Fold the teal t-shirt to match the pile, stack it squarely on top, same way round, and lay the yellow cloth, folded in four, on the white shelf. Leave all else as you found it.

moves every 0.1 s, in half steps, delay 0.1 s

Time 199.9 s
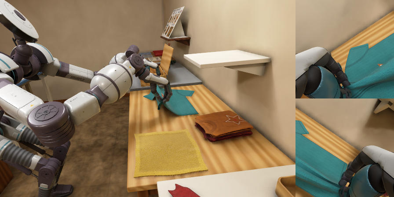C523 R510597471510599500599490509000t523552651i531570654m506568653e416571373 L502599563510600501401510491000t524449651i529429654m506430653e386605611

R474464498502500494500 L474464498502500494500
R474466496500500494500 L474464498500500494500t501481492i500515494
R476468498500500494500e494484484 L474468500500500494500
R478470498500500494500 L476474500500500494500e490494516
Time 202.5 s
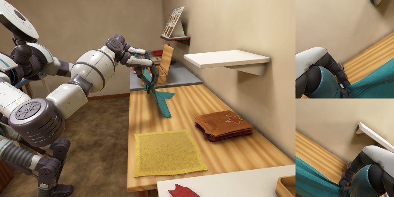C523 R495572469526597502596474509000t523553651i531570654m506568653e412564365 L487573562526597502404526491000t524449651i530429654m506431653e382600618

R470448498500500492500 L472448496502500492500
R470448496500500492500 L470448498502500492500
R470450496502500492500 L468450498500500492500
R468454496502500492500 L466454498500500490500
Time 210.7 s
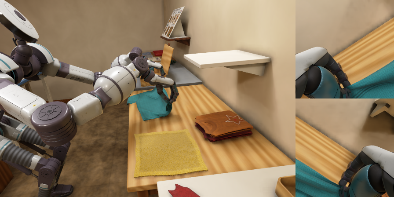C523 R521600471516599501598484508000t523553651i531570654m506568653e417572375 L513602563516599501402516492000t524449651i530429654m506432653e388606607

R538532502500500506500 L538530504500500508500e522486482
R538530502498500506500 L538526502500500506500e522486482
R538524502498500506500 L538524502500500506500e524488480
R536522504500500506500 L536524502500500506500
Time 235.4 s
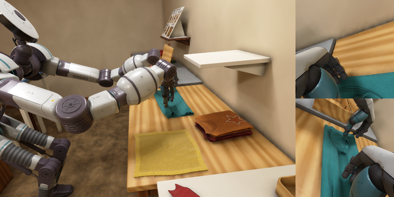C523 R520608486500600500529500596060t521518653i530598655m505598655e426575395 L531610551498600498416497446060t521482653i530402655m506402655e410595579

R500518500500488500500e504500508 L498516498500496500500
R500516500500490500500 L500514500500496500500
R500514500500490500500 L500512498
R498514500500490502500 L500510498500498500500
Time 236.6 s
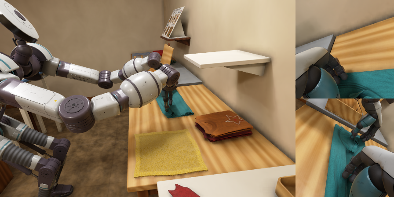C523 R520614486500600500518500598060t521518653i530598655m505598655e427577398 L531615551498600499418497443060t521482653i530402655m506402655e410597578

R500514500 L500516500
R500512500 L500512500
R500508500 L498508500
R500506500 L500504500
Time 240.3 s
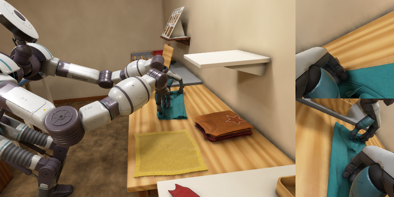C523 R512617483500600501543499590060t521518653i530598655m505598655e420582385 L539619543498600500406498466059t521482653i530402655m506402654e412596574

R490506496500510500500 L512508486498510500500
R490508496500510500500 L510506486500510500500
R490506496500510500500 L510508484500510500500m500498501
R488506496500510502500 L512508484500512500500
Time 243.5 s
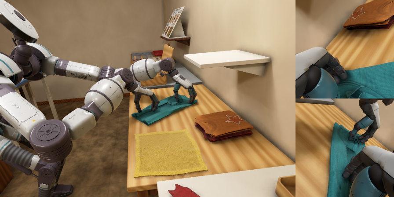C523 R487618485501600501595499531060t521518653i529598655m505598655e411589374 L548619507498600501411498545059t521482653i530402655m506402654e421584553

R486506510500514500500 L496506474500516500500
R486508510500514500500t502499500 L494506476500516500500t501500501
R486506510500516500500 L494508476500514500500m501500500
R486506512500516502500 L494508476500514502500
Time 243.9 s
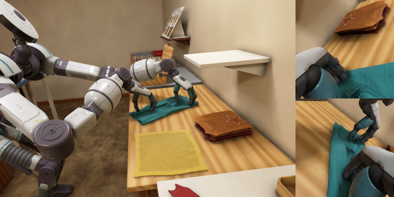C523 R484618487501600500598499521059t521518654i530598655m505598655e412590377 L547619501498600501416498555060t521482653i530402655m506402654e422583550

R486506510500514500500 L492506478500514502500
R488506510500514500500 L492508478498514500500
R488506512500514500500 L492506480498514500500i500499501m500499500
R488506512498514500500t501498500 L492508480500514502500m499499500
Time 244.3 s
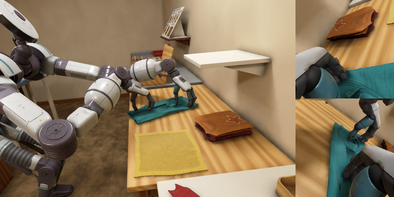C523 R482618488501600500599499511059t522518653i530598655m505598655e413592380 L546619497498600501422498562060t521482653i530402655m507402654e422582547

R490506512498514500500 L492508480500514502500
R490506512500512500500 L490508480500514500500
R490506512500512500500 L490508480500512500500
R490506512500512500500 L490508482500512500500i500500499
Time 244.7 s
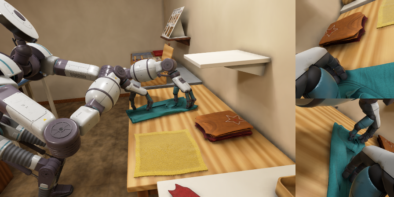C523 R479618491501600500600499500060t522517653i530598655m505598655e415594385 L543619493499600501429498571060t521482654i530402655m506402654e423581545

R492506512500512500500 L490508482500512502500
R492506512500512500500t501499500i499499499 L490506484500512502500m500500501
R492506510500512500500 L490506484500512500500
R492506510498510500500 L492506486500510500500
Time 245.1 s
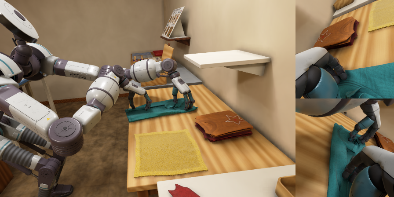C523 R477618493501600500600499491060t522517653i530598654m505598655e416595389 L541619489498600502436498577060t521482654i530402654m506402654e423581543

R492506510498510500500 L492506486500510502500t502500499
R494506510500510500500t501499501i500500501 L490508486498510502500
R494506510500510500500 L490508488498510500500
R494506510500508500500i501501501 L492506490500510500500
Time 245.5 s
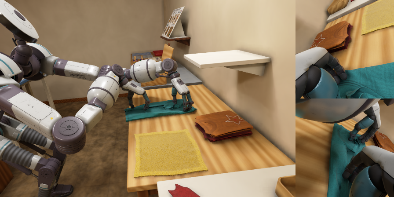C523 R476618495501600500599499483060t521518653i529597654m505598655e417596392 L539619486499600501442498581060t522482653i530402654m506402655e423580542

R496506508500506500500 L494506492
R498506504t501499500 L496506494t500499501m501499500
hold
hold
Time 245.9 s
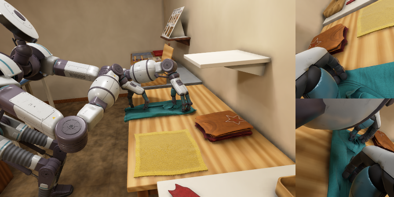C523 R475618496501600500598499478060t521518654i530598655m505598655e418597395 L538619484499600501446498584060t522482653i530402654m506402655e423581542

hold
Li500501500m500499500
hold
R500502500 L500502500
R500494500 L500494500
R500486500t501499499 L502486500e504484508
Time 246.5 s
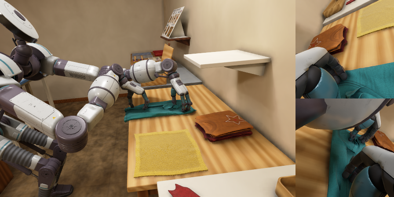C523 R475618496501600500598499478060t521518654i530598655m505598655e418597395 L538619484499600501446498584059t522482653i530402654m506402654e423581542

R500480500 L500480500e508480512
R500476500t500501500 L500476502t500501500m500501500e506482512
R500476498t499501500 L500478502e504488506
R502476498 L500478504
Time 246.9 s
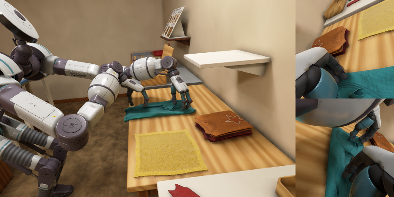C523 R475613496501600500598499479060t522518653i530598655m505598655e419595395 L538615484499600502446498584059t522482653i530403654m506402655e423578544

R502478496 L500478504
R500480496 L500480504
R500482496 L500480504
R500486494500498498500 L498486506498498500500
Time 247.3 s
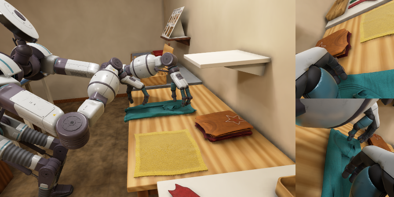C523 R475608496501600500598499479060t521518653i530598655m505598655e420593395 L538610485499600501446498584059t522482653i530403654m506402655e424576545

R500488490502494496500 L496488508496490500500
R498490484502492494500 L490490512496484498500
R498490478504490492500 L484488518494482498500
R496490472504490490500e480494450 L476490524494480498500
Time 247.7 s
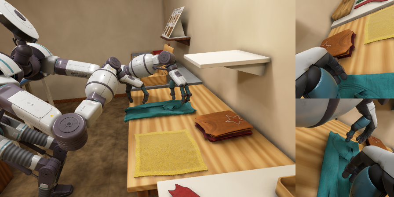C523 R475606493505600501598496483060t521518653i530598655m505598655e419592392 L536607487500600499439501579059t522482653i530403654m506402655e423579549

R496490466504490490500e476492444 L470490526494480500500
R494490460504488492500 L464492528494482500500
R494492456504488492500 L460492532492480498500
R492494454504488492500 L454494534494480498500
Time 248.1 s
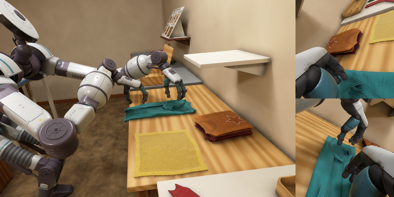C523 R474604485511599505599489491060t521518653i530598655m505598655e413591380 L530605493502600494428505569059t522482653i530403654m506402655e418589560

R492492454504490490500 L448494534494480500500
R490494454506490490500 L446492532492480500500e462552542
R490496456506488490500 L446494530492478500500e460554534
R490496460504488492500 L444496526494478500500
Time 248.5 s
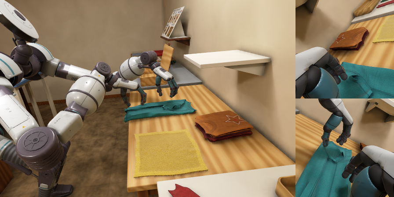C523 R472602476518598510598482499060t521518653i530598655m505598655e404591367 L518603500505599489418510556059t522482653i530403654m506402655e410601572

R490496466504488492500 L444498522494478500500
R486500476504488490500 L446498514494480498500
R486500484504490488500e462494458 L448500506494482496500
R484500492506494486500e466498466 L446502500492482492500
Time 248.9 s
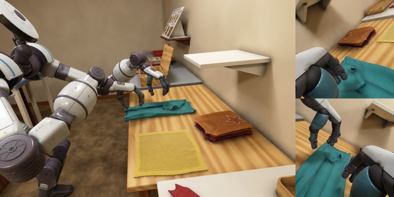C523 R470602470524596514596475507060t521518653i530598655m505598655e395590355 L507603504509598485410515541059t522482653i530403654m506402655e401611579

R480502496506496484500 L444504498492484486500
R478504498506496482500 L440502496494486482500
R476504498506498482500 L434500496492488482500
R474506496504498484500 L432502496492488482500
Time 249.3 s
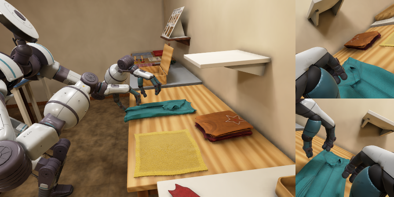C523 R467602469534592519593464509060t521518653i530598655m505598655e387590349 L496603503521596482408525531059t522482653i530403654m506402655e390622583

R474506496504498484500 L432504494492486482500
R474506496506498482500 L432502494492486482500
R472508498506498482500 L432502494494486482500
R472508498504498482500 L432502494494486482500
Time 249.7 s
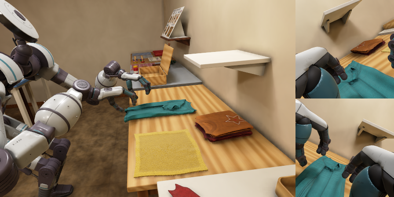C523 R461603468546585524587451508060t521518653i530598655m505598655e379593344 L480602502538590478411542518059t522482653i530403654m506402655e376634585

R474508498504498482500e466506480 L436504494492486482500
R476510496506498484500e464506480 L440506496492486482500
R476510496506498484500e464510484 L444506494494486482500
R478510498504496484500 L450504494494486482500
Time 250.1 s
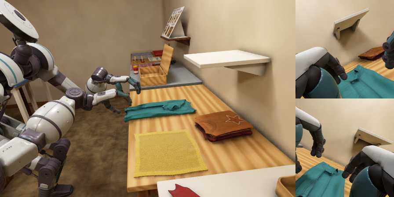C523 R456604468557578528579440507060t521518653i530598655m505598655e371595340 L467602501553582478417555505059t522482653i530403654m506402655e361645583

R480510498504496484500 L456504494494486482500e432538478
R482512498504498482500 L460506496494488482500e434532482
R484512500504500482500 L466506496496492482500
R486512500504500482500 L472508496500496480500
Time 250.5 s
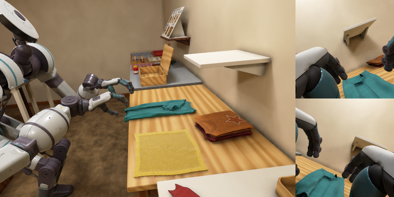C523 R452606468566569531571430507060t521518653i530598655m505598655e364598338 L457603500565573479425566495059t522482653i530403654m506402655e346653579

R488512500502498482500 L476512496502498480500
R488516500502498482500 L476514496502500480500
R488516500502500482500 L476516496502500480500
R488518500500500484500 L478520498500500480500
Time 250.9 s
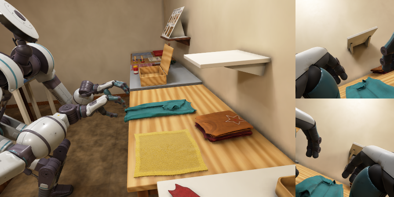C523 R450608468574559533560420506060t521518653i530598655m505598655e358602337 L452604499576562480436576495059t522482653i530403654m506402655e332657578

R490518502500500484500 L480524496500500482500
R490518502502500484500 L480526496502498482500e430510486
R492520502502500484500 L482526496502498482500e430510482
R492520502502500484500 L484528496502500482500e430510474
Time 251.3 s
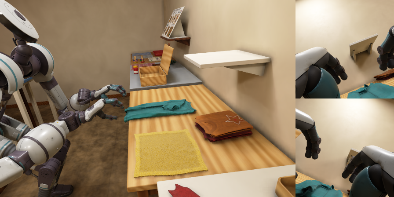C523 R448611468581549533550414505060t521518653i530598655m505598655e353607338 L448609498584551481447585495059t522482653i530403654m506402655e317660576

R492520502502500486500 L486528496502500484500
R494520502500500486500 L488528496502500484500
R494520502500500486500 L490528496500500484500e440506460
R496518502502500486500 L492526496500500486500e448504460
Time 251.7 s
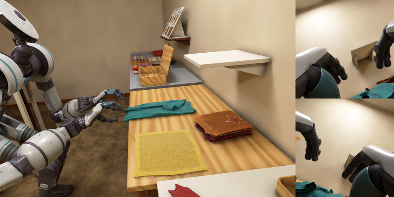C523 R447615468586539533540409504060t521518653i530598655m505598655e349612340 L445614498589541482458591496059t522482653i530403654m506402655e302662569

R496518502502500488500 L494526496502500486500i500499500e450504454
R496518502500500490500 L494524498502500486500e452504448
R496516502500500490500 L496524496500500488500e458502448
R496516502502500490500 L498524496500500490500e474500468
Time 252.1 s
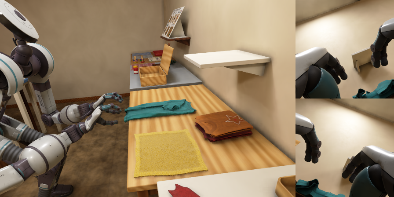C523 R446618469589531533532405503060t521518653i530598655m505598655e347615342 L444619497593531482468595497060t522482653i530402654m506402655e291663560

R498516502502498490500 L498522498502500490500e492498502
R498512502500500492500 L498516498502500492500e504498522
hold
R500500500500500500500
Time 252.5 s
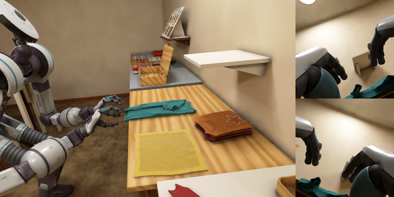C523 R445620469591525534526403503060t521518653i530598655m505598655e346618343 L443622496595526482473596498060t522482653i530402654m506402655e288663558

L500498500
hold
hold
hold
R504502496 L504502498e510500510
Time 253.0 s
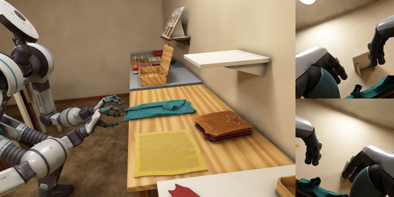C523 R445620469591525534526403503060t521518653i530598655m505598655e346618343 L443622496595526482474596498060t522482653i530402654m506402655e288663558

R508504494 L508504498e518500520
R510504494 L510506500e520498522
R510504494 L508506500e518498520
R508504494 L508504498e518500516
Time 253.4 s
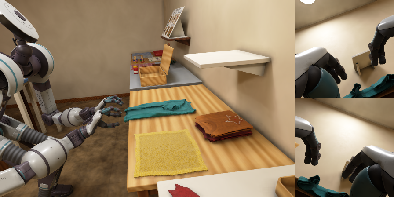C523 R447621468591525534526403503060t521518653i530598655m505598655e346617343 L445623496595526482474596498060t522482653i530402654m506402655e291663562

R508504496 L510504498
R510504496 L510506498
R512502496 L510504500
R512502496 L510502500
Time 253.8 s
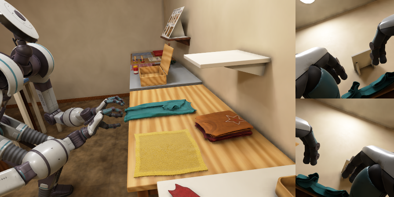C523 R449622467591525534526403503060t521518653i530598655m505598655e346617343 L447624496595526482474596498060t522482653i530402654m506402655e294663564

R510502498 L510500500
R510502500 L510502500
R512500500 L510502500
R512500500 L510502500
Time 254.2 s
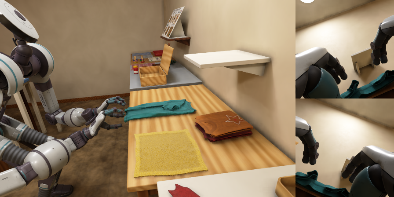C523 R451622466591525534526403503060t521518653i530598655m505598655e347617343 L449624496595526482474596498060t522482653i530402654m506402655e296663564

R510500500 L510500500
R510500500 L510500502
R512500498 L510500502
R512500498 L512500500
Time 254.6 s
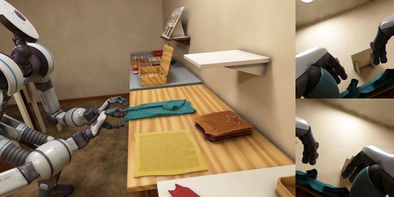C523 R454622467591525534526403503060t521518653i530598655m505598655e348617344 L451625496595526482474596498060t522482653i530402654m506402655e298663563

R512500500 L512498500
R510500500 L510500500
R510500500e510498502 L510500502
R510500502e510498502 L510500502
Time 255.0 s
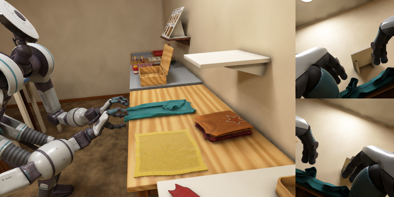C523 R456622466591525534526403503060t521518653i530598655m505598655e349618345 L454625496595526482474596498060t522482653i530402654m506402655e300664563

R512500502 L510500500
R512500500 L510500500
R512502500 L510500500
R512502500 L510500502
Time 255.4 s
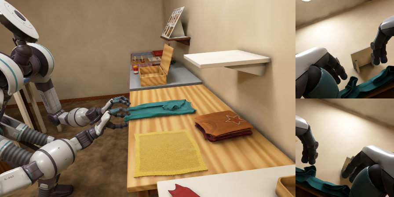C523 R458622467591525534526403503060t521518653i530598655m505598655e351618345 L455625496595526482474596498060t522482653i530402654m506402655e302664562

R510500502 L510500502
R508500502 L508500502
R504500500
hold
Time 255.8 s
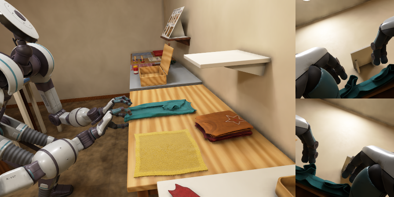C523 R461622467591525534526403503060t521518653i530598655m505598655e352618346 L458625496595526482474596498060t522482653i530402654m506402655e304664562

hold
Ri500499500m500499500 Lt500499500i500501500m500501500
Rt500501500
R498500500t500506500i500496500m500498500 Lt500494500i500503500m500502500
Rt500502500i500498500m500498500 L498500498t500498500i500502500
Rt500504500i500497500 Lt500497500i500502500
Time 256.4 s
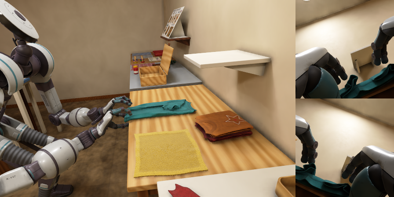C523 R461622467591525534526403503055t521521653i530596655m505597655e352618346 L458625496595526482474596498055t522479653i530404654m506404655e304664562

Rt500499500i500499500 L500500500t499500500i501500500
Li501500500
Rt500505499i500495499m500497499 Lt500494499i500504500m500502500
Rt500501500i500498500m500498500 L498500500t501488498i499508499m500505499
Rt500503500i500497500 Lt500499500i499501500m500502500
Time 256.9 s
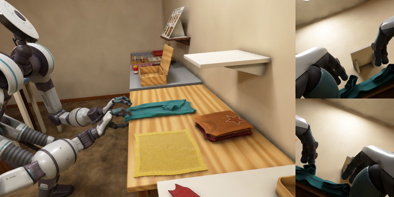C523 R461622467591525534526403503049t521524653i530592654m506594654e352618346 L458625496595526482474596498049t521476653i530406654m506405654e304664562

Rt500498500i500502500 L500500500i500499500
Rt500501500i500499500m500498500 Lt499504501i500500501m499501501
R498500500i500499500m500499500 L500500500t500498500i500502500m500501500
Rt500506500i500495500m500498500 Lt501500500i501500500
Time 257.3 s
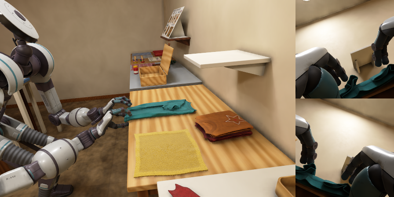C523 R461622467591525534526403503048t521524653i530592655m506593654e352618346 L458625496595526482474596498047t521475653i530408655m506408655e304664562

Rt500500501i500499500m500498500 Lt501500500i500501500m500501500
Rt500503500i500498500m500496500 Lt500498500i500502500m500503500
Rt500503500i500497500m500498500 Li500502500m500501500
R498498500t500499500i499500500 L498500500t499500500
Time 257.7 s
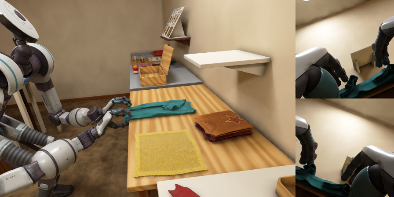C523 R460622467591525534526403503043t521526653i530589655m506590654e352618346 L457625496595526482474596498043t522474653i530410655m506410655e304664562

Rt500501500i500499500m500499500 Lt500499500i500501500m500501500
Ri500501500 Lt500494499i500505499m500503499
Rt500500501i500499500 Lt500499500i500502500m500502500
Rt500503500i500498500m500497500 Li500499500m499500500
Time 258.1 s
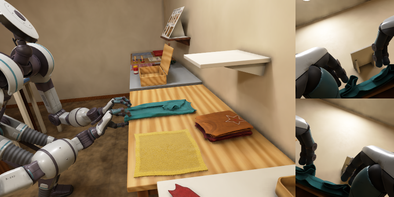C523 R460622467591525534526403503041t521527653i530588655m506589654e351618346 L457625496595526482474596498040t522472653i530412654m506411654e303664562

Rt500504500i500497500m500499500 Lt500496500i500502500m500502500
Rt500501500i500499500 Lt500499500i500501500m500502500
Rt500502500i500499500m500499500 Lt500497500i500502500m500501500
Rt499500500 Lt500501500i500499500
Rt500501500m500499500 Lt500499500i500501500
Rt500503500i500498500m500497500 Lt500493498i500504499m500503499
